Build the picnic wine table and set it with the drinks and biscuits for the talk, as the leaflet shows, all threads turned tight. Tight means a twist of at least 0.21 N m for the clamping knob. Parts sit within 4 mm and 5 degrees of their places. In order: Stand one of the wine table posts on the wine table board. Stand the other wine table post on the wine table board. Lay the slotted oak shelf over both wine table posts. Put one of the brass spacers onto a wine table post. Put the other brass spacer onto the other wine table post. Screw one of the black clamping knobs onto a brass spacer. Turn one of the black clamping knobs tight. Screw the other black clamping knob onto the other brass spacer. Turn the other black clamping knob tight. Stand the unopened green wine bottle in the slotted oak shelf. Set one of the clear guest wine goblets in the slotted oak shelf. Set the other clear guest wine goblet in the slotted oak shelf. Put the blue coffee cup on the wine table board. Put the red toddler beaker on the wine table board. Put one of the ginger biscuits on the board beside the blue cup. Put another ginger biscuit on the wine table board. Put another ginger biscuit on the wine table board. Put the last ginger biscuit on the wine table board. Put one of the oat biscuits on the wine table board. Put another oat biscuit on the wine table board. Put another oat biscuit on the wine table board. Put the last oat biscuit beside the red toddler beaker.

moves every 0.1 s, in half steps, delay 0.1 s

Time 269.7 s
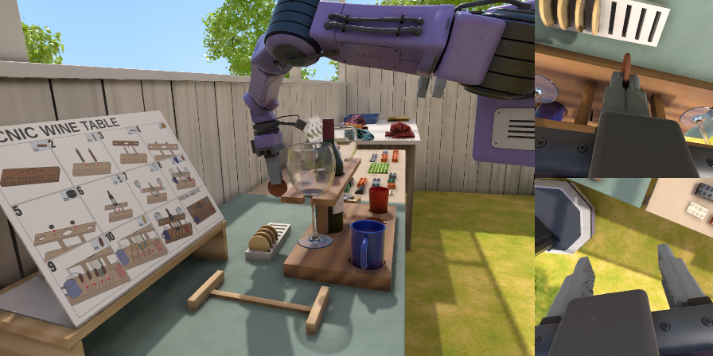C514 R624510531480598496483500598070e715472510 L506554479513599497530499596005e514474402

L582398551504500507500e531440524
L591404547503500510500e533442523
L601414537503500510500
L611426525504502512500
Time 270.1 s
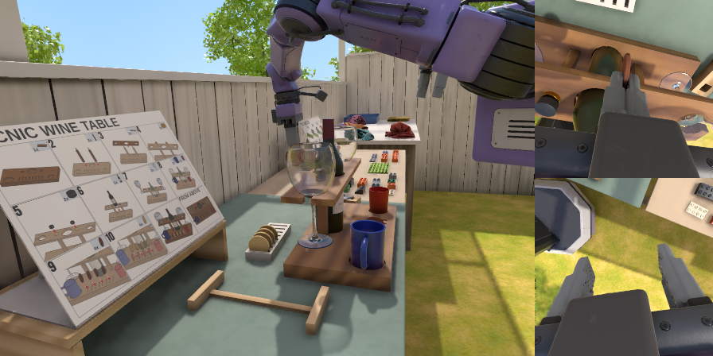C514 R624510531480598496483500598070e715472510 L520538487508600499529499596005e519464406

L620444508505504513500
L627464491506506515500
L631486478506506515500e534448500
L630506467503506514500e534456504
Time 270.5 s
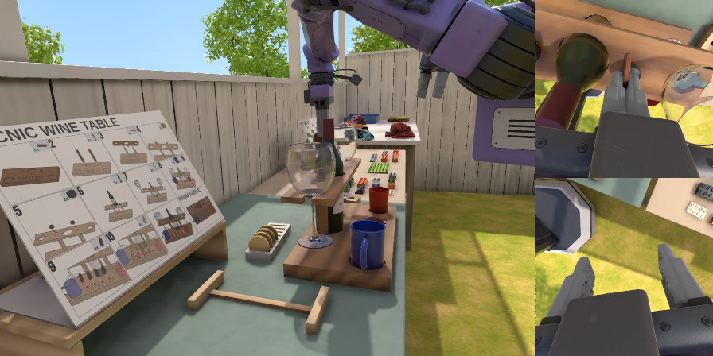C514 R624510531480598496483501598070e715472510 L541530487499600502532498595005e526453406

L622528462502504512500e533468512
L612550458501504511500e536476521
L596576462502504508500e533490532
L576600468501504506500e529508546
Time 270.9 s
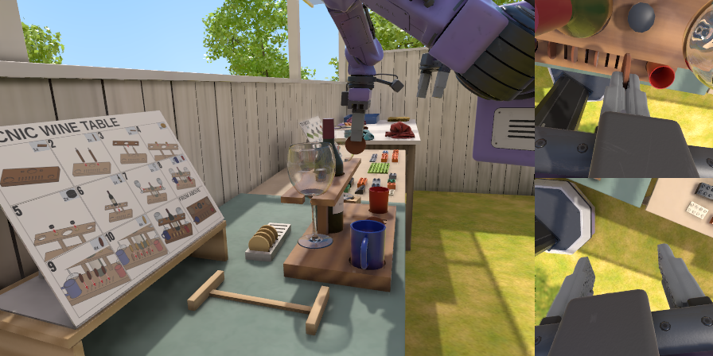C514 R624510531480598496483500598070e715472510 L561537481492600503534500594005e532449409

L556618477501502506500e523526556
L538630482e520540562
L526636489e518552563
L516638492e515560562
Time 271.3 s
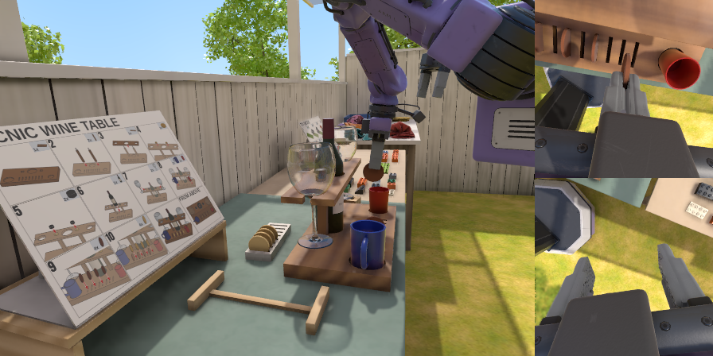C514 R624510531480598496483500598070e715472510 L569558477489599503535501594005e536454420

L509626495503502501500e514564556
L505604497e510556544
L502572499
L500538500
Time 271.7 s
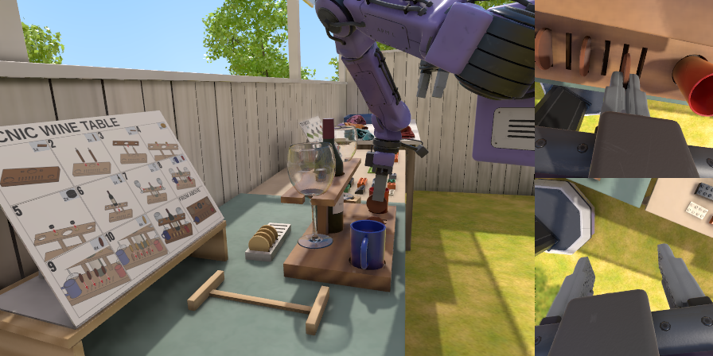C514 R624510531480598496483500598070e715472510 L570577477488599504536500593005e538464428

hold
hold
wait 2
L498504501
L498510501
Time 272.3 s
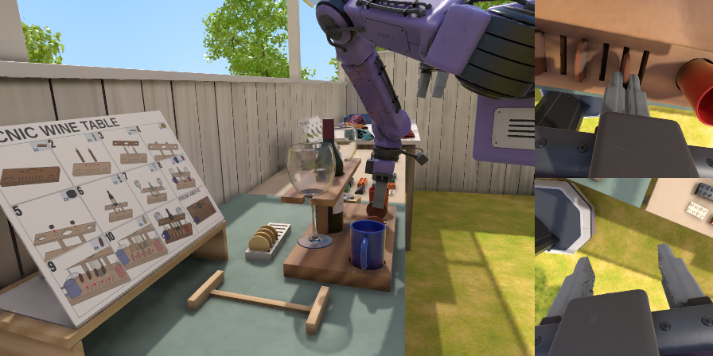C514 R624510531480598496483500598070e715472510 L570579477488599505536500593005e538465429

L497514499
L499514498
L499514498
L500514500
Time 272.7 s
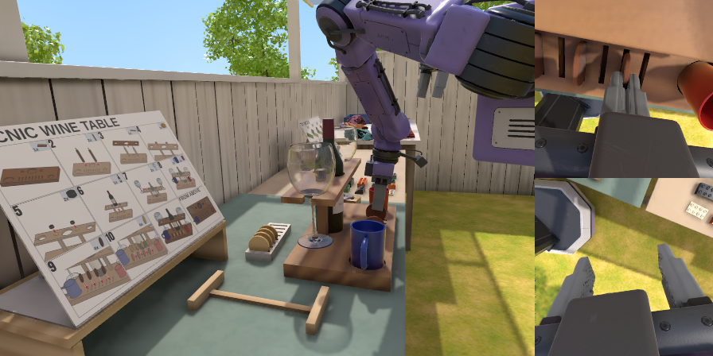C514 R624510531480598496483500598070e715472510 L570581477488599505536500593005e538466430

L500514500
L500514500
L500516500
L500516500
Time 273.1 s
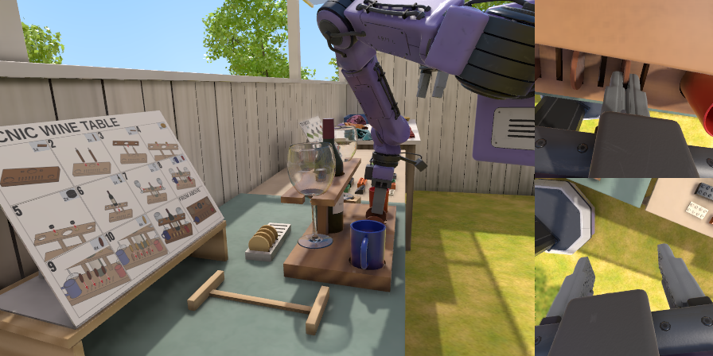C514 R624510531480598496483500598070e715472510 L570584477488599505536500593005e539468431

L500512500
hold
hold
hold
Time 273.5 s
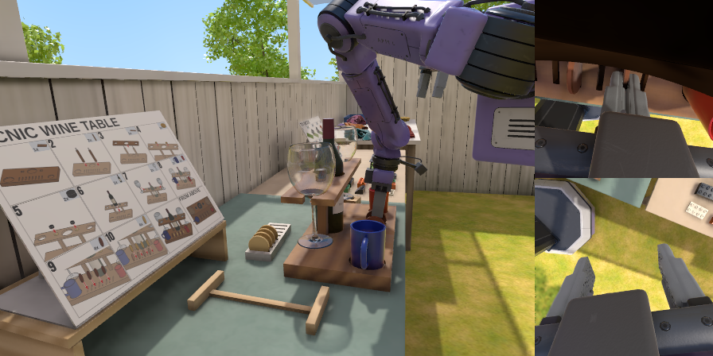C514 R624510531480598496483500598070e715472510 L570585477488599505536500593005e539469431

L500500500500500500510
L500500500500500500509
hold
hold
